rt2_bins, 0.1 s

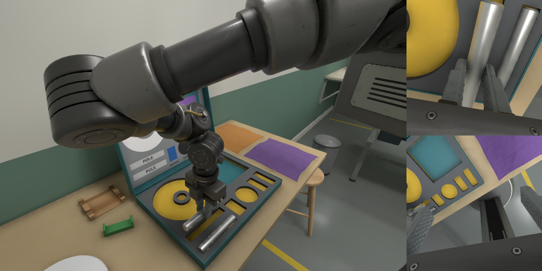R 456 36 460, 0 0 -100, 0 -100 0, 110. L 274 383 79, 1 0 -100, -93 -36 -1, 21. Base. Camera -101 573 546, 80 -39 -47, -43 -90 2

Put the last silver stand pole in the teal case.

0 128 128 128 128 128 128 0 128 127 122 128 128 128 219 128 128 128
